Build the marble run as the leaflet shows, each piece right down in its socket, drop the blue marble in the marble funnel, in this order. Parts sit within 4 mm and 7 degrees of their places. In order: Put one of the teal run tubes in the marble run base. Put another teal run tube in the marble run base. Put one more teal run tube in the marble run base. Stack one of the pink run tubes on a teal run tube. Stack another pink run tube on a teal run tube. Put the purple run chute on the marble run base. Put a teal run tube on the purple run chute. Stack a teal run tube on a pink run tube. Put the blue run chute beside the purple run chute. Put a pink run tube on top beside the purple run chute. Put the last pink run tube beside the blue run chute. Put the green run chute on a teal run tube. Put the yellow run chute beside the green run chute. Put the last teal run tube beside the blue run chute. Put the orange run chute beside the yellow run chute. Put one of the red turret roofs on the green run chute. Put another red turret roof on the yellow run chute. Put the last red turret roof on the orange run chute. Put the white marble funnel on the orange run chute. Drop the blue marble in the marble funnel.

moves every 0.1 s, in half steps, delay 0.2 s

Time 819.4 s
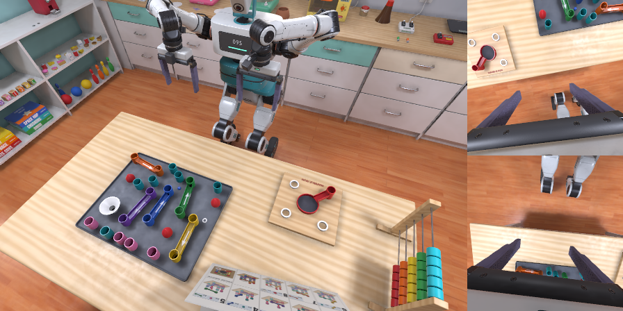C551 R440657470500600500590500457128e413602539 L517651434500600500409500542128e578598477

hold
R500496500 L500496500
R500486500e500486500 L500486500e500486500
R500472500e500470500 L500472500e500470500
R500458500e500460500 L500458500e500460500
R500450500e502456499 L500450500e498456501
R500452500e502456501 L500450500e498456501
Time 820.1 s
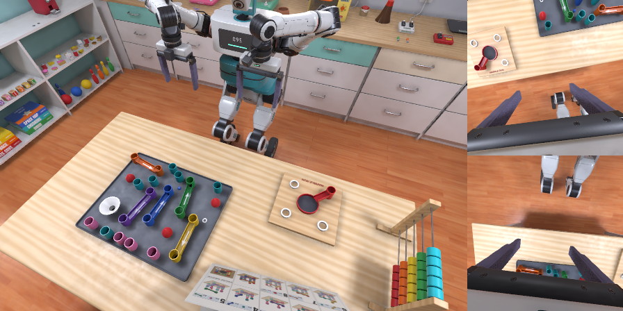C551 R440651470500600500590500457128e413596539 L517645434500600500409500542128e577593477

R502458501e500458500 L500456500e500458500
R500458500e500458500 L500458500e500458500
R500458500e500458500 L500460500e500458500
R500460500e500460500 L500460500e500460500
R500460500e500460500 L500460500e500460500
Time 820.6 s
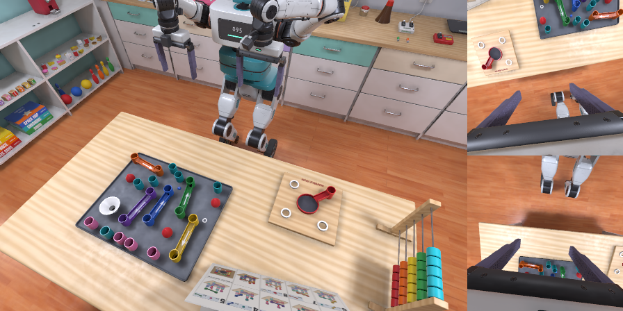C551 R440638470500600500590500457128e414584539 L517633434500600500409500542128e577581477

R500460500e500460500 L500460500e500460500
R500462500e500460500 L500462500e500460500
R500462500e500462500 L500462500e500462500
R500466500e498464499 L500466500e502464499
R500476500e496466501 L500476500e505466497
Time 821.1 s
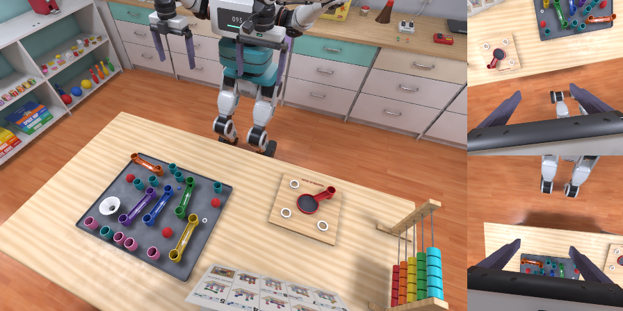C551 R440627470500600500590500457128e414573539 L517622434500600500409500542128e577570477

R500490500 L500490500e502480499
hold
hold
hold
hold
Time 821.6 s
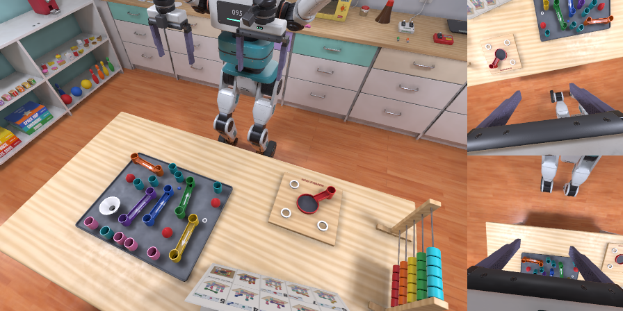C551 R440624470500600500590500457128e413569539 L517619434500600500409500542128e578566477

R500498500 B500500501
B500500510
B500500526
R502500499 B500500542
L504500499 B500500548
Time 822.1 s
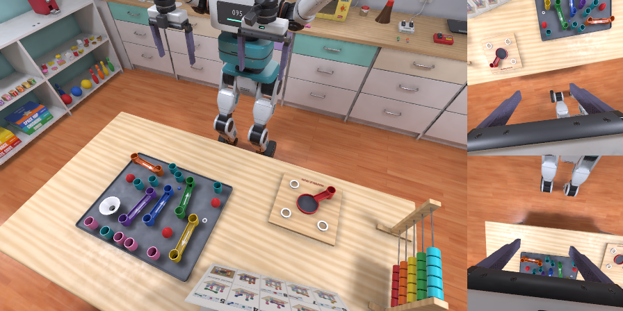C551 R443624467500600500592500461128e414569536 L522619435500600500408500539128e581566479

R502500499 B500500543
B500500528
R498500501 B501500512
R496500501 L496498501 B505500509
B513500517
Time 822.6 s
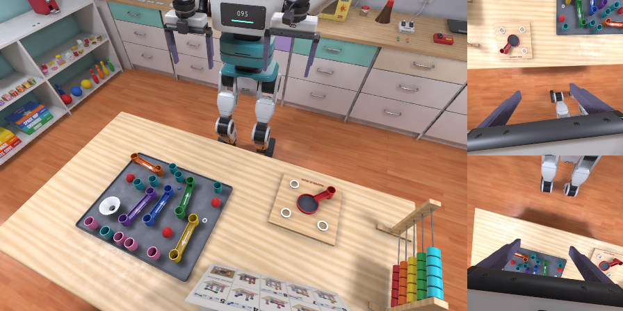C551 R458624459500600500596500473128e420569523 L540619437499600500404500527128e592566488

B521501530
R503502497 L504504495 B528501541
B534501550
R502500499 L502500501 B539502559
B543503566
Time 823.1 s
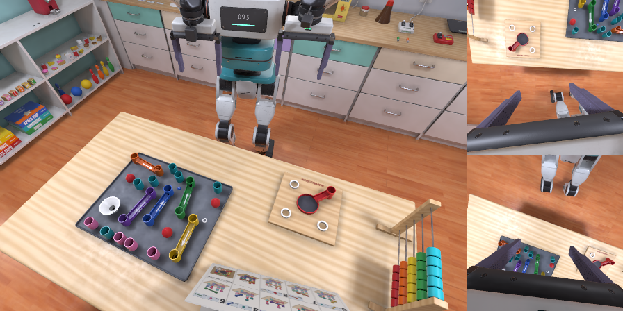C551 R469624441500600500599500485128e424569500 L554619429500600500401500515128e600566487

B547503571
B550503575
R500500500 L500500500 B551504577
L502500501 B552504578
B551504577
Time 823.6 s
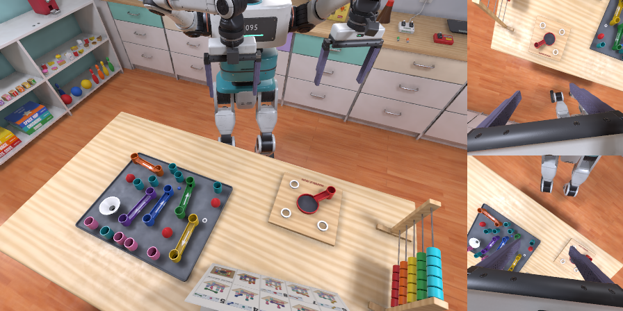C551 R503624408500600500599500512128e444569452 L587618419500600500401500487128e616566487

B549503574
B546503569
B542503564
B537502557
B532501548
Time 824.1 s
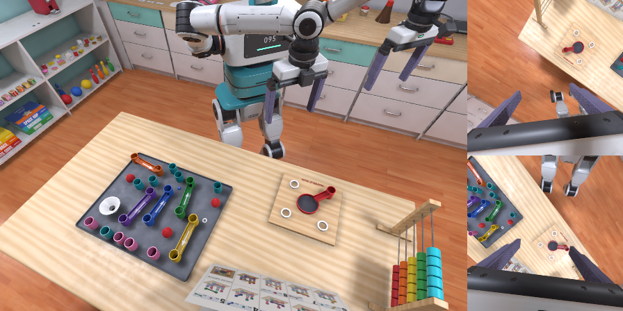C551 R541624386500600500593500537128e470569418 L620619419500600500407500463128e629566491

B526501538
L496500499 B518501528
R498498501 L498500499 B511500517
R496498501 L496498499
hold
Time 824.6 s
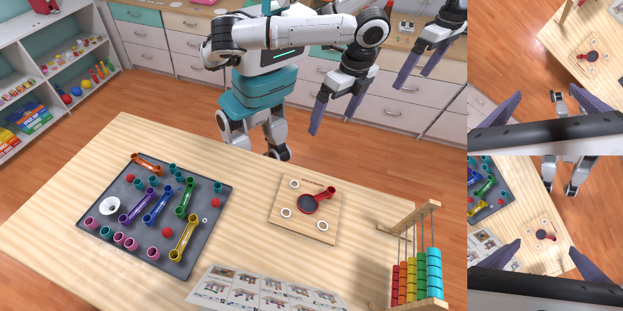C551 R567624378500600500586500550128e494569397 L640619422500600500414500449128e638566496

hold
hold
hold
hold
hold
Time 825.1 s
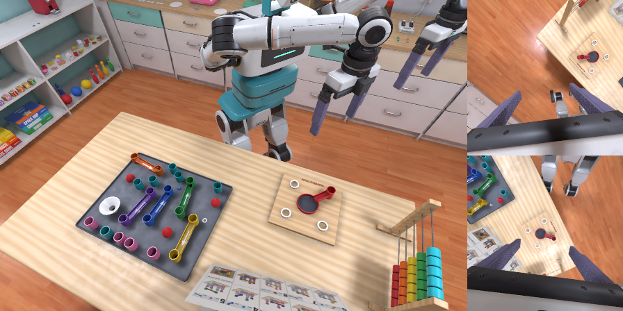C551 R567624378500600500586500551128e494569395 L639619422500600500414500449128e639566496

R496500501502500501460
R472498503507504504460
R445498504512508508460
R422512506520512510500
R406532510525514513460
R404550509525516513461e434528476
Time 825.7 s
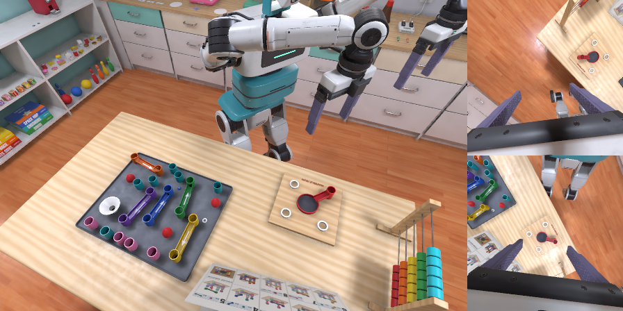C551 R561624378497600505588500548105e491569394 L640619422500600500414500449128e639566496

R408558510526516511500e433530480
R412562509524516511500
R415564508520516510500
R415562508519518507500
R413560507515518504500
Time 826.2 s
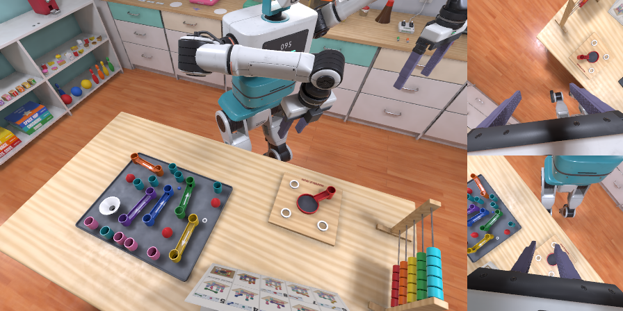C551 R534639381490595530594500533049e468580387 L639619422500600500414500449128e639566496

R414558505512518503500
R414558505508518502500e417532517
R414560505503518503500e417534523
R416562504499518502500e418542527
R421570501496520501500e418546534
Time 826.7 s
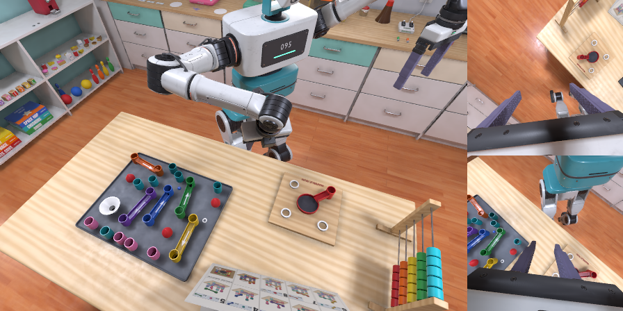C551 R510656383494590543599499516049e445591390 L639619422500600500414500449128e639566496

R427576501492520500500e423548539
R434582501489520501500e429560541
R440586498485520500500e434560546
R447592496481520501500e441554548
R454596496481520503500e453546543
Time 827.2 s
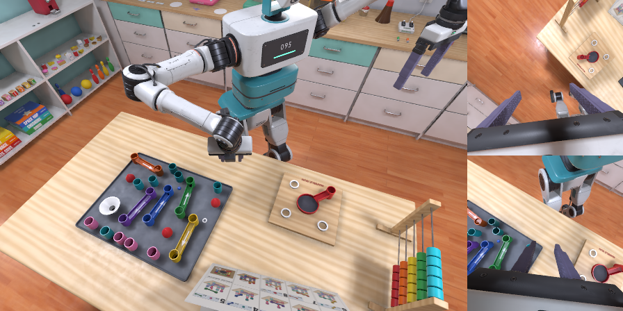C551 R489676384501593537600500497049e424606401 L639618422500600500414500449128e639566496

R462598496480522505500e462536539
R470594496478522504500
R481576495482516504500
R490554497487510503500
R497528497
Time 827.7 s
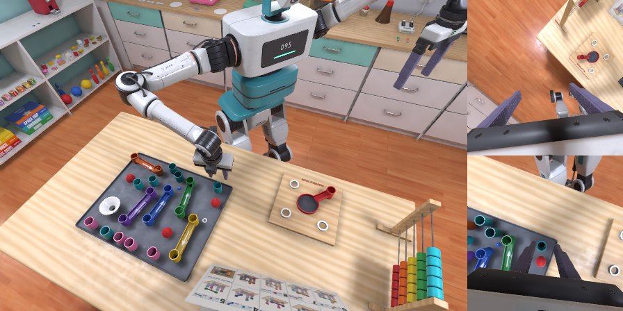C551 R479700383504598521598500479049e416614409 L639619422500600500414500449128e639566496

R498508499498502499500
hold
hold
R500520500
R498544499
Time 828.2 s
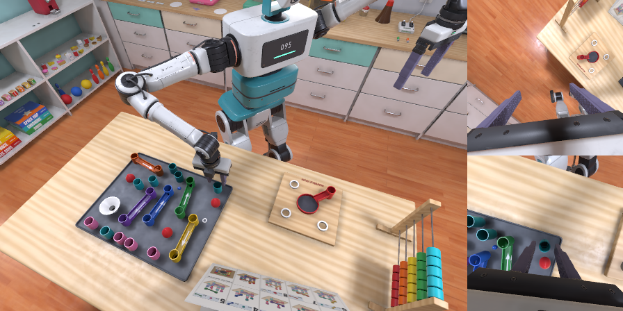C551 R478708382504599515597500474049e415615411 L639619422500600500414500449128e639566496

R498554499
R499552498
R500536500
R500518500e502510499 Le502500501
R500506500
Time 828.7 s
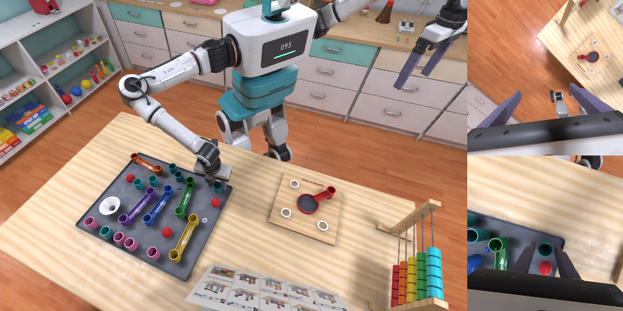C551 R477719382504599515597500474049e419615406 L639619422500600500414500449128e639566496

hold
R501500498498502499500
R500500500498502499460
R500500500500500500460
R500500500500500500460
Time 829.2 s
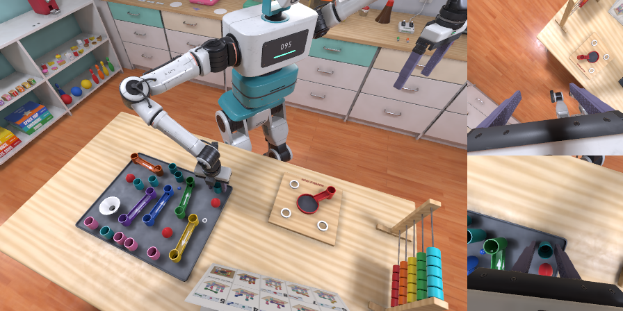C551 R477721382504599514596500473049e419617407 L639619422500600500414500449128e639566496

R500500500500500500460
hold
hold
R500496500
R500472500
R505450497
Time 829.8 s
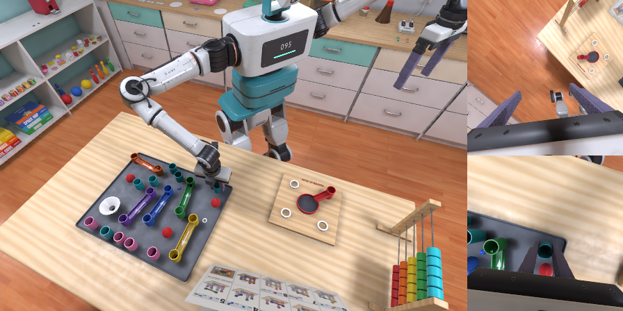C551 R477721382504599514596500473033e419617407 L639619422500600500414500449128e639566496

R528448489499502502500
R553462479499506502500
R578480472498510501500
R592494465496514501500
R599500463496514501500e579492430
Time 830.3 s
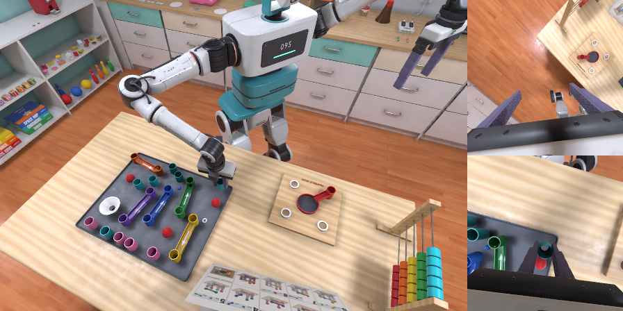C551 R483710380504599513596500471033e420615405 L639618422500600500414500449128e639566496

R600498461498514499500e585490438
R596492458498516499500e587492447
R595488457499516498500e580496458
R595486455499516498500e582496464
R593488455501518498500
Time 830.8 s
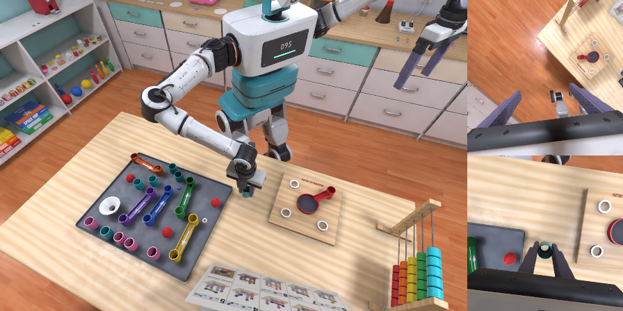C551 R512709368504599511590501457033e447613385 L639619422500600500414500449128e639566496

R594490453501518498500
R591498454503516497500
R580504458501514496500
R563510467501512498500
R534508482501508498500
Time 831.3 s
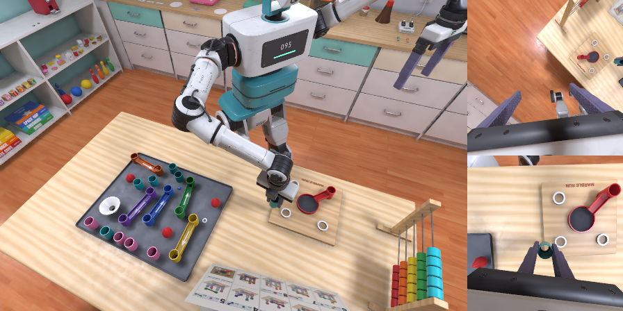C551 R535706357507599512583501444033e466615380 L639619422500600500414500449128e639566496

R510504494
hold
hold
R503508503
R508514508
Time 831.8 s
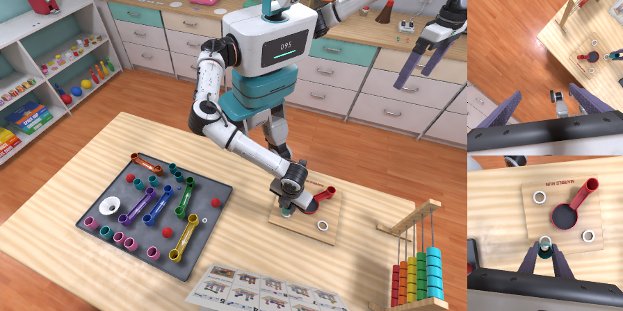C551 R544708353509599512580500439033e475617379 L639618422500600500414500449128e639566496

R508520508
R507524506
R503524503
R499520502
R500516500
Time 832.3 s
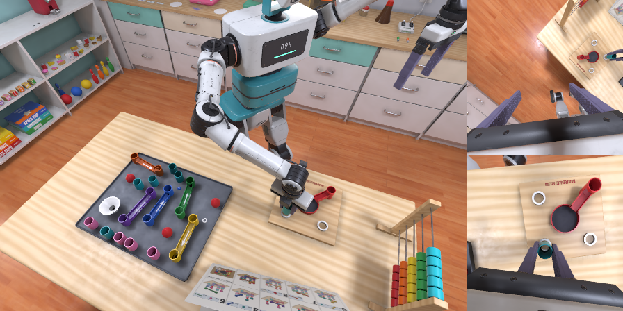C551 R546713354509599512580500440033e477620379 L639619422500600500414500449128e639566496

R500514500
R500512500
R500512500498500501500
hold
R500504500500500500500
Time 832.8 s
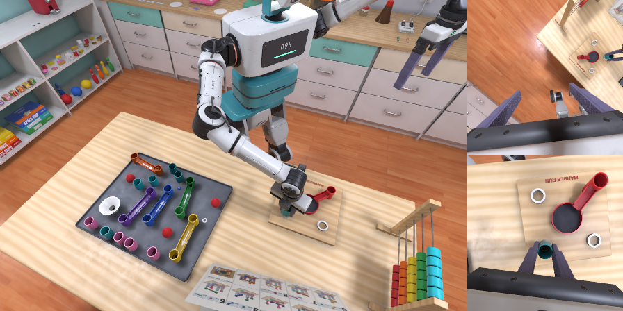C551 R546717354509599512580500439033e478622379 L639619422500600500414500449128e639566496

hold
hold
R500504500500500500514
hold
hold
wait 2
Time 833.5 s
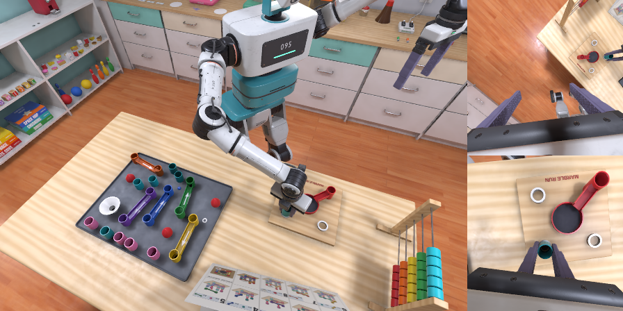C551 R546717354509599512580500440033e478622379 L639619422500600500414500449128e639566496

hold
R500486500
R500464500
R486446505
R465438515502504499500
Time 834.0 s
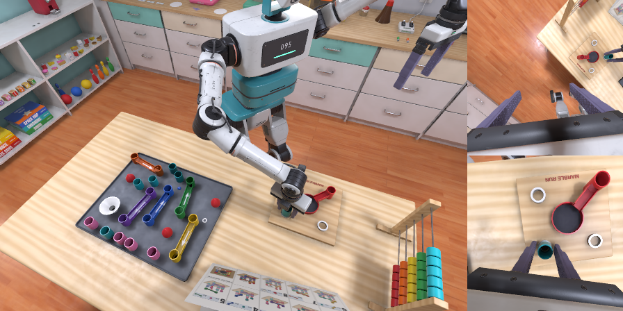C551 R546716354509599512580500440047e478622379 L639619422500600500414500449128e639566496

R439446527503506497500e420462505
R418464536505506497500
R408478541505508497495
R403488544507508498500
R403492544505506497500
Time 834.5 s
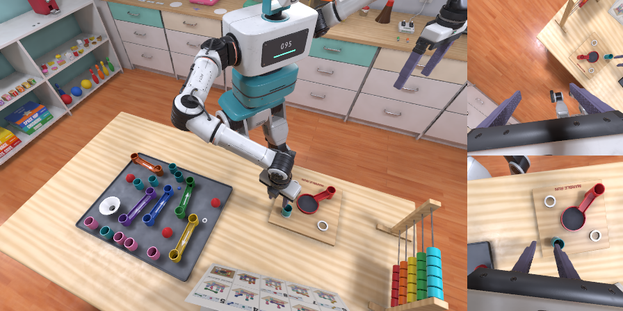C551 R531702361512598513577499436047e455612382 L639618422500600500414500449128e639565496

R403496544504506499500
R404500542504508499500
R404502540505508497500
R404504540505508497500
R403504538504508499500
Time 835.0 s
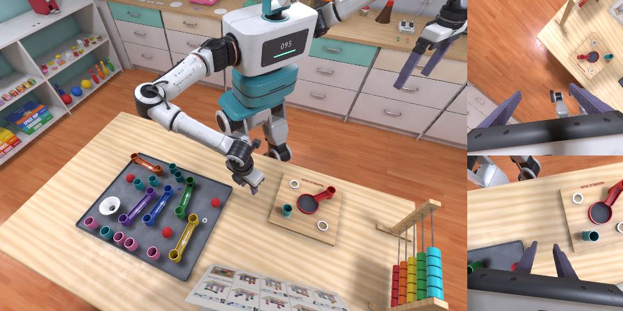C551 R504701372516598515572499430042e427613398 L639619422500600500414500449128e639565496

R401504535504508499500
R401504535504508499500e440514591
R402506533502508499500e448518593
R402506533502508499500e456518594
R400506531502508499500
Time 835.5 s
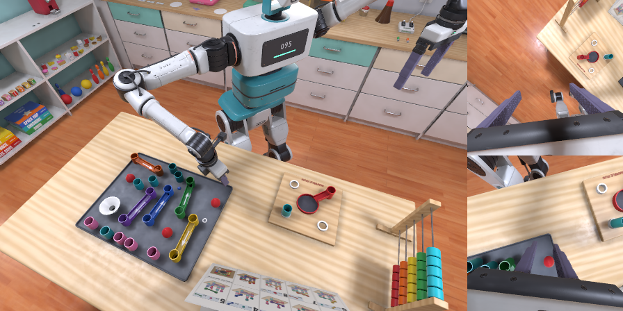C551 R477702383519597517566500425042e409617422 L639619422500600500414500449128e639566496

R398508530502508499500
R400512531502508499500
R400514531502508499500e488508573
R409514529502506501500e493510564
R425516525502506501500
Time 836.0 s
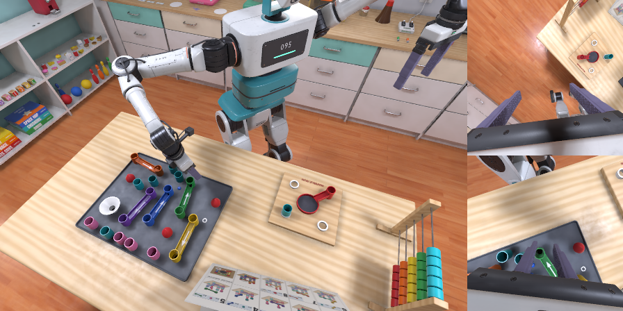C551 R453704390523596516561499421042e402619442 L639619422500600500414500449128e639566496

R450516515
R479508507
hold
hold
hold
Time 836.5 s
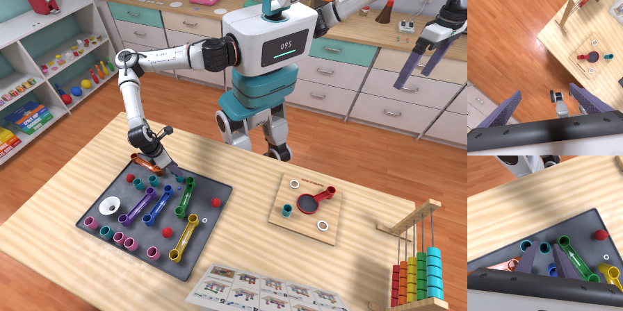C551 R436707396524596517557500418042e401620454 L639619422500600500414500449128e639566496

R501522498
R501544498
R500554500
R500552500
R500536500e502508486
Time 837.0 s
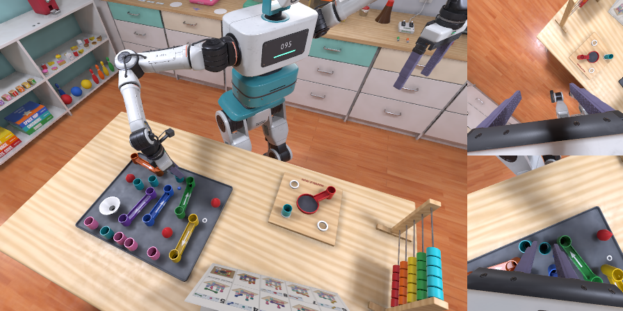C551 R436713396524596517557500418042e401620450 L639619422500600500414500449128e639566496

R501518498e501510496
hold
hold
R499500502
R499500502500502500460
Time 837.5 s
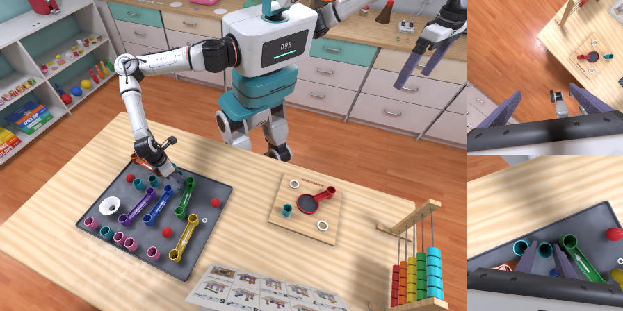C551 R436720396524596517557500418042e401621448 L639618422500600500414500449128e639566496

R500500500500502500460
R500500500500500500460
hold
R500500500500500500467
hold
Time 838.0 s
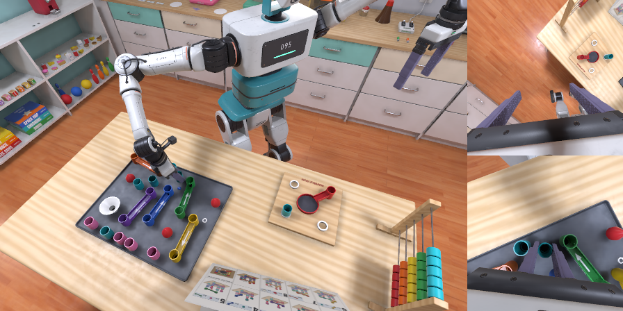C551 R436720396524596517557500418032e401621449 L639619422500600500414500449128e639566496

R500486500
R500458500
R509432496500502500500
R526416488500508500500e499494512
R549416480502512501500e501502496
R570428471502516501500
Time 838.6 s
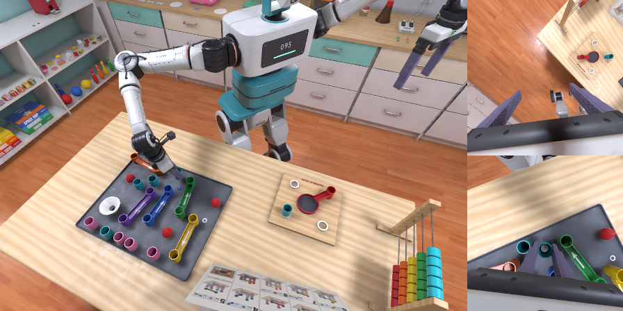C551 R437709395524596516555500417032e401619452 L639619422500600500414500449128e639566496

R585444463500518500500
R591458463500518500500
R596464460501518498500
R596472458501518498500e516496426
R599478457498520499500e524498421
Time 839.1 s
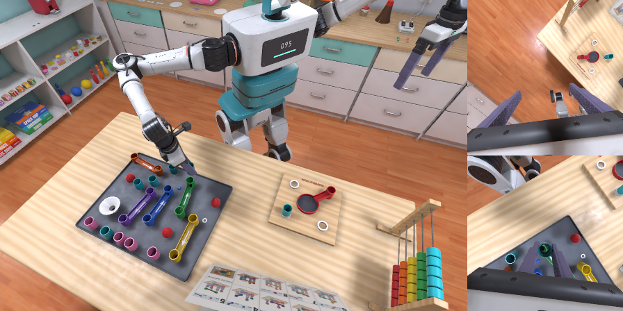C551 R458693386525596512542501409032e403618439 L640619422500600500414500449128e639565496

R601484457498520499500
R601490457498518499500
R599496457501518498500
R599500457501520498500
R600502459498520499500
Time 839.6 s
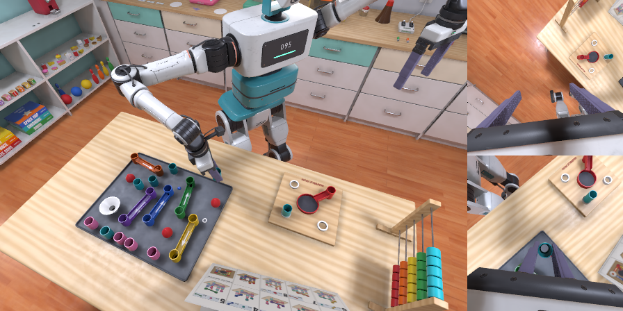C551 R483688376527596508527500404032e409616420 L639618422500600500414500449128e639566496

R602504460498518499500
R602506461499518498500e573486431
R600508461498520499500
R600506461498520499500
R601510463499518498500
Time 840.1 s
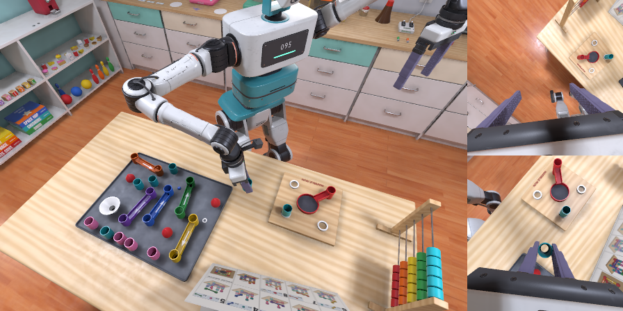C551 R511689365528596504510501400032e427613398 L639619422500600500414500449128e639566496

R601510463499518498500
R601512463498520499500
R601514465498520499500
R601520465498518499500e596504474
R599524465499518498500e601508480
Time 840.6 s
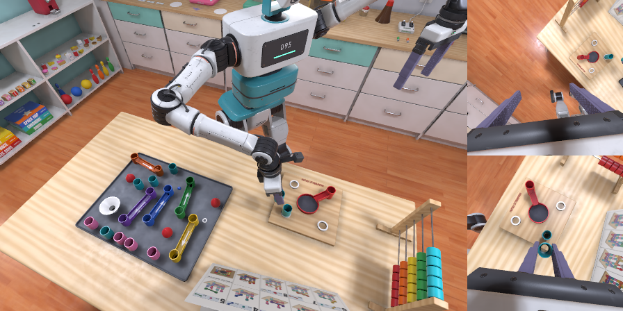C551 R542692353528596498490500401032e457612382 L639619422500600500414500449128e639566496

R596532466499520498500e603514487
R592540465498520499500e602526497 Le502502501
R577548469498516499500e590532504
R556550478498514499500
R531538486498510499500
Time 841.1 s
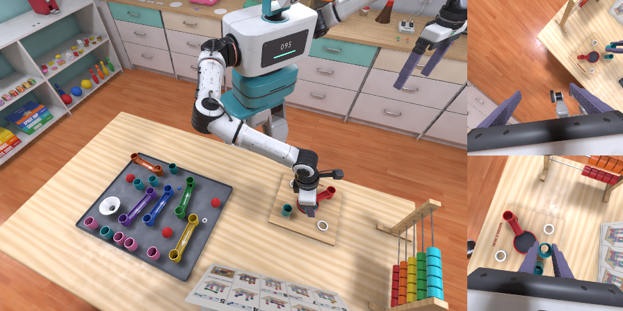C551 R568701345528596493472501404032e486618379 L639619422500600500414500449128e639566496

R510518492
hold
hold
hold
hold
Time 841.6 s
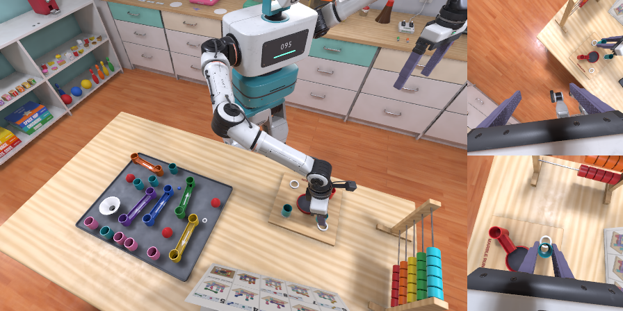C551 R575707342527596491467500406032e491621380 L639619422500600500414500449128e639566496

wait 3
R510506494
R520514489
R522522489
R517524492498500499500
R509522496
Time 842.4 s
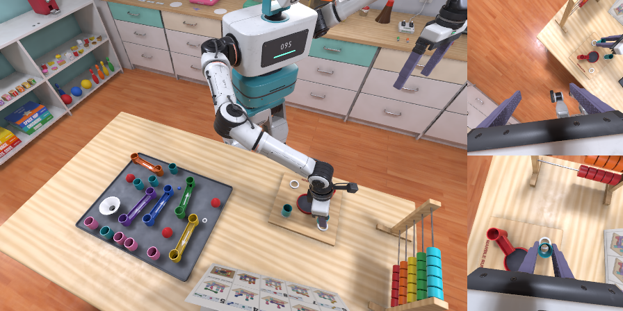C551 R577709341527596491467500406032e496624381 L639619422500600500414500449128e639566496

R502522499
R500518500
R500514500
R500514500
R501512498
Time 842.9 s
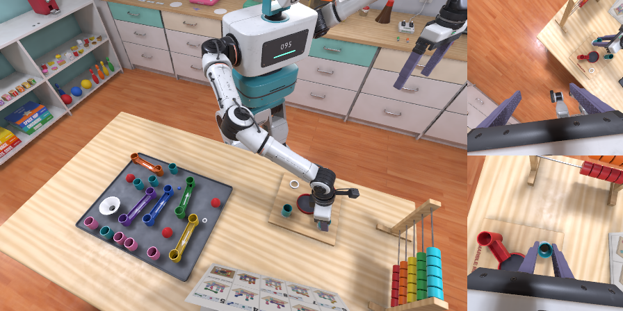C551 R579715340528596490467500406032e498626382 L639619422500600500414500449128e639566496

R501506498
hold
hold
R499504498500500500515
hold
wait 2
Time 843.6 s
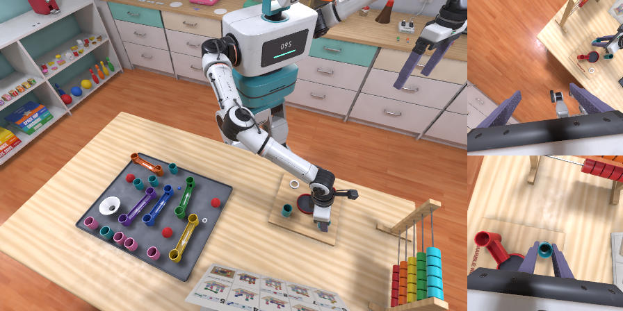C551 R579716340528596490467500406032e499628383 L639619422500600500414500449128e639566496

hold
hold
R501486502
R502462501
R482446505502504501500
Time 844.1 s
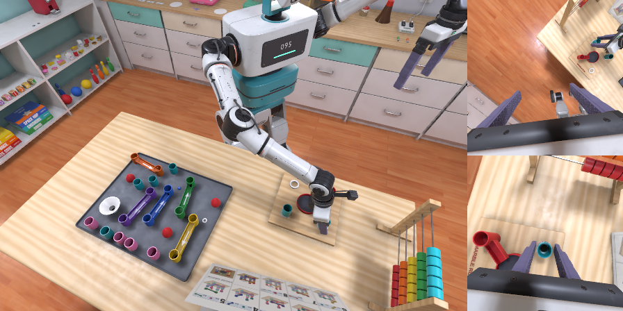C551 R579717340528596490467500406047e499628383 L639619422500600500414500449128e639566496

R452444518503510505500
R423456531502516507500
R405470538504518509500
R393482541508520510497
R393488543508522510500
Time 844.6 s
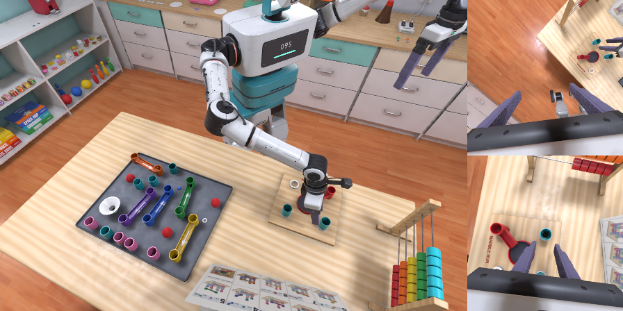C551 R564703346522597489457499410047e482616379 L639619422500600500414500449128e639566496

R393492543507522512500
R392492545507522512500
R392492545508522510500e421480518
R393492543509522511500
R393494543509522511500
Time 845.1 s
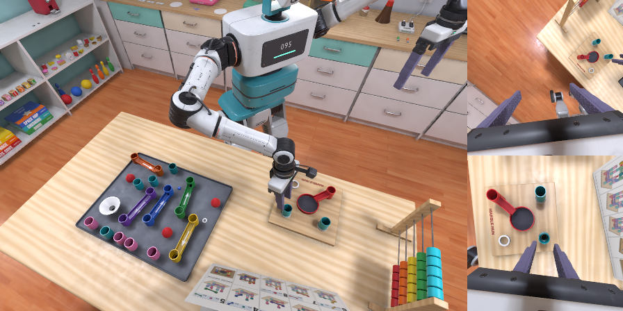C551 R535700358512599491440500420044e458610381 L639619422500600500414500449128e639566496

R392496545509522511500
R392496545510522509500
R392498547510522509500
R392500547510522509500
R394500546512522509500
